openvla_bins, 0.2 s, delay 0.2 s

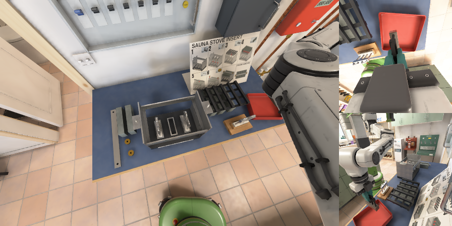R 569 -108 549, -1 41 91, 97 -22 11, 13. Camera 651, 0 -41 -91

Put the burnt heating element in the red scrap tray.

129 132 135 128 128 128 16
